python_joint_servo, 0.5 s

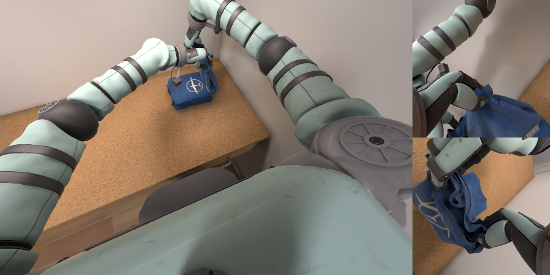R joints 73 37 -43 57 94 -97 -44, 659 -230 1007, 37 -46 -81, 4 87 -49, 1, tips 14 36 103, 18 50 105, 4 50 105. L joints 79 8 -63 52 129 -35 -59, 541 -225 1012, 20 -52 -83, 4 85 -53, 2, tips 14 -37 102, 18 -52 106, 5 -51 106. Torso joints 287. Base. Camera 95 -27 1393, 37 -18 -91, -38 -92 3
right.servo_j([1.279, 0.645, -0.743, 0.991, 1.648, -1.686, -0.765])
right.gripper.move(0.001)
right.move_thumb(0.014, 0.036, 0.103)
right.move_index(0.018, 0.050, 0.105)
right.move_middle(0.004, 0.050, 0.105)
left.servo_j([1.380, 0.132, -1.102, 0.911, 2.245, -0.605, -1.028])
left.gripper.move(0.002)
left.move_thumb(0.014, -0.037, 0.102)
left.move_index(0.018, -0.052, 0.106)
left.move_middle(0.005, -0.051, 0.106)
torso.move(0.287)
base.move(0.000, 0.000, 0.000)

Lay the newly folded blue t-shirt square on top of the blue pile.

right.servo_j([1.286, 0.585, -0.764, 0.965, 1.604, -1.651, -0.745])
right.gripper.move(0.000)
right.move_thumb(0.018, 0.068, 0.082)
right.move_index(0.016, 0.025, 0.092)
right.move_middle(0.004, 0.037, 0.098)
left.servo_j([1.317, 0.206, -1.089, 0.995, 2.232, -0.617, -1.040])
left.gripper.move(0.000)
left.move_thumb(0.018, -0.066, 0.083)
left.move_index(0.016, -0.023, 0.091)
left.move_middle(0.004, -0.037, 0.098)
